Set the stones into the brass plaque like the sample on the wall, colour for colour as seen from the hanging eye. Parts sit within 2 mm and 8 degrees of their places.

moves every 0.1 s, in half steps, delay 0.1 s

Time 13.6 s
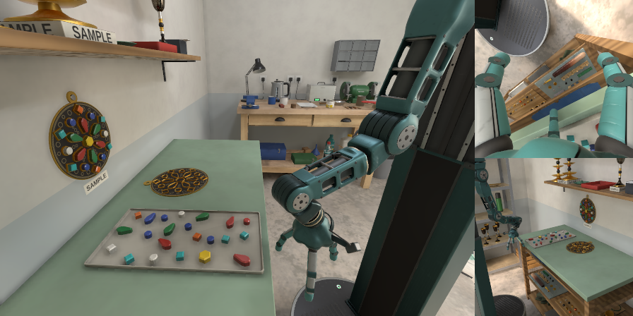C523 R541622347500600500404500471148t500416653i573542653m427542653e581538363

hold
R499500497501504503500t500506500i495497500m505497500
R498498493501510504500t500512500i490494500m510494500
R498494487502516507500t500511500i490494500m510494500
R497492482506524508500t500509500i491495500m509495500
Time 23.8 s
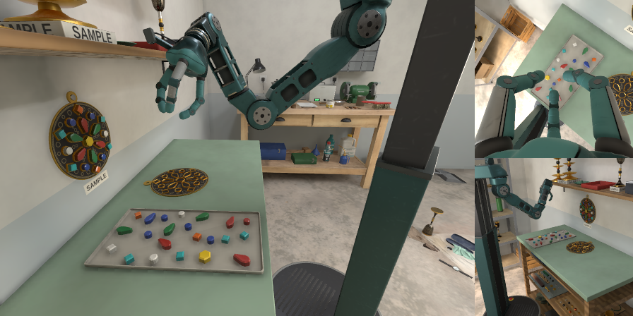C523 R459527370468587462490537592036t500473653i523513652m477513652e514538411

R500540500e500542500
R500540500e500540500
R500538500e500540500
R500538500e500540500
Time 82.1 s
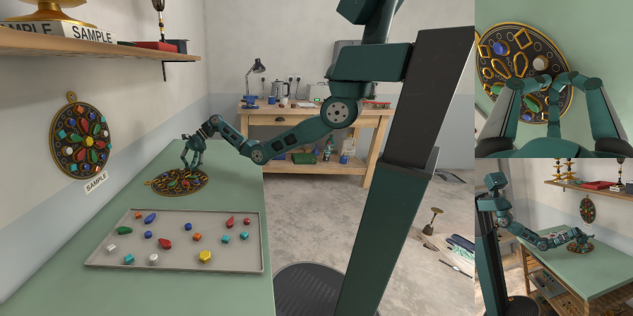C523 R441615478471595488587531538016t500487650i516509652m485509652e523588455

Rt500490502i505503500m495503500
Rt500492502i506503501m494503501
Ri506504502m495503501
Ri507504502m498501500
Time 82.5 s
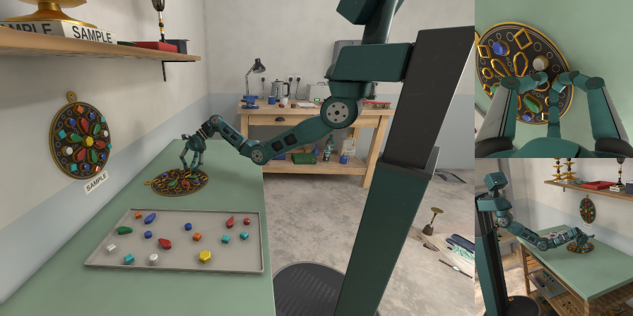C523 R441615478472595488587531538026t500477652i517510651m481511652e523588455

Rt500499500i504502501
R500500500i501500500
Ri499499500
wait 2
R501486498
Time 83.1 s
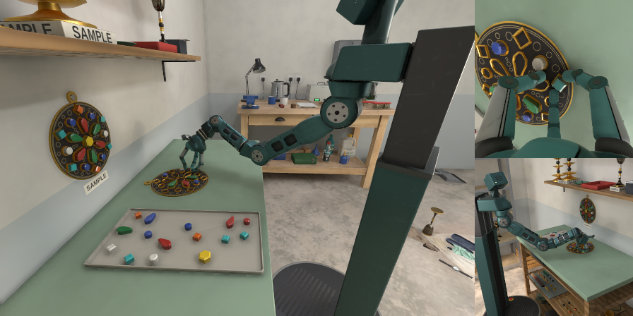C523 R441616478472595488587531538033t500476652i522513653m479512652e523588455

R504472493500498500500
R511468472500494500500
R519472449500490500500
R530480422500484500500
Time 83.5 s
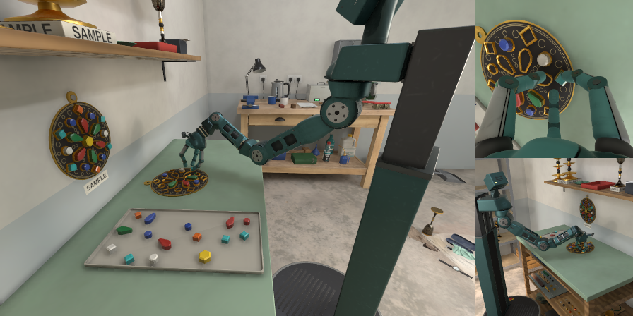C523 R442611476472595488587531540033t500476652i522512653m479512652e523588454

R540486399498478499500
R547494385498474499500
R549498377498472499500
R550500373499472497500
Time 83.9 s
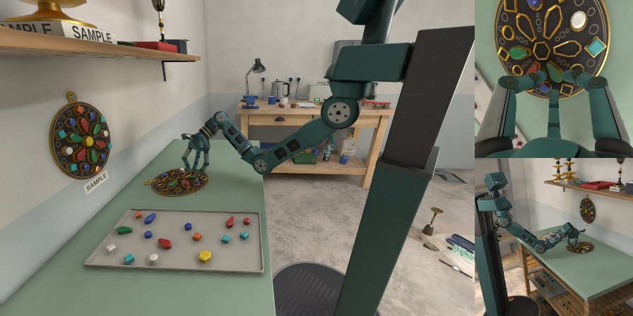C523 R450608456473595484580531552033t500476652i522512653m479512652e526596446

R550498373499472497500
R550500375498472499500
R550500375498472499500
R550500373498472499500
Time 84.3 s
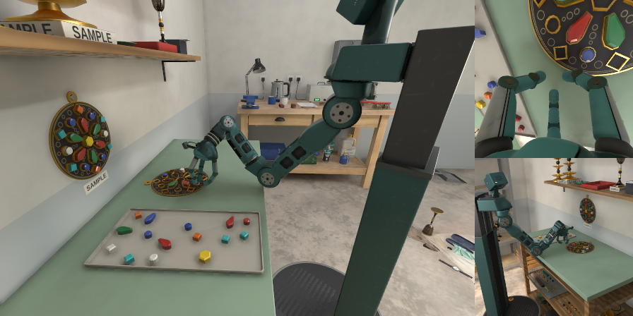C523 R461608429477595479568531567033t500476652i522512653m479512652e530604435

R550500375498472499500
R550500375499472497500
R550498375499474497500
R550498375498474499500
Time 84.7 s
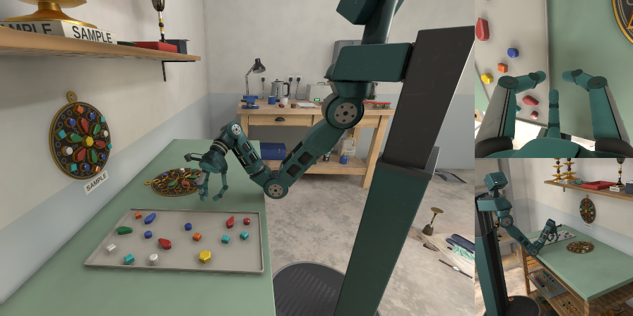C523 R472608402483595475553531579033t500476652i522512653m479512652e534609423

R549500379498474499500
R545500391498476499500
R538502405498478499500
R528504429498484499500
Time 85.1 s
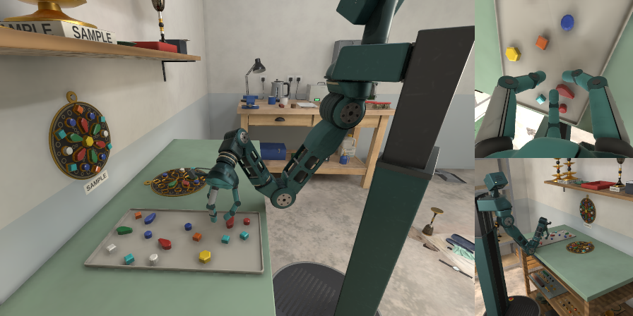C523 R483608376488595472537531588033t500476652i522512653m479512652e536610411

R518506453498490499500
R509508478
R503508492500498500500
R500506500
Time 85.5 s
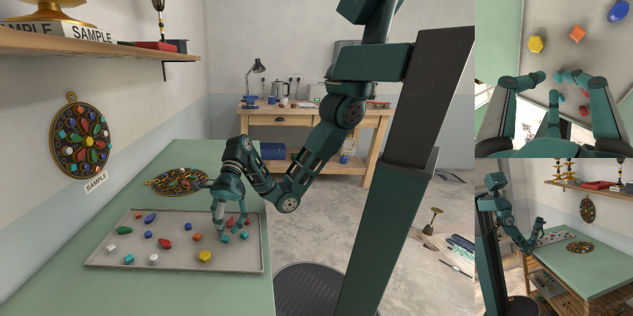C523 R487609365491595470530531590033t500476652i522512653m479512652e538611406

hold
hold
hold
R499506497500502500500
R497512495500504500500
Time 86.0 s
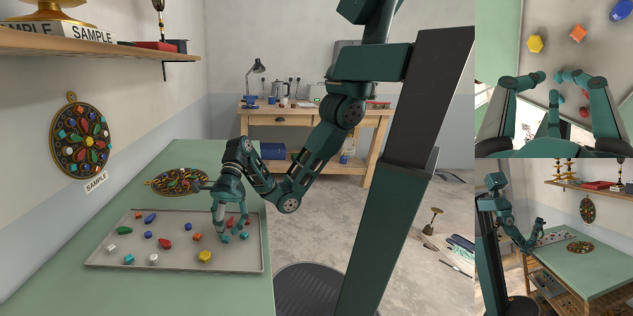C523 R487610365491595471530531590033t500476652i522512653m479512652e539611406

R498518493500504500500
R497522495
R499520497499502502500
R501514498t500503500i497498500m502499501
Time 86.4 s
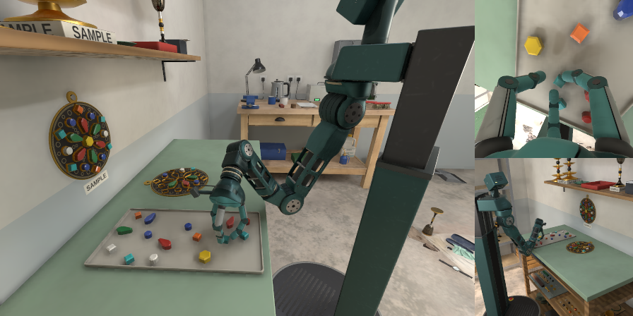C523 R487613364490595471532531590033t500476652i522512653m479512652e541613406

R500508500t500505500i495497500m504498501
R500504500t500505500m504498500
R500502500t500505500i495497500m505497500
Rt500503499i495497498m505497498
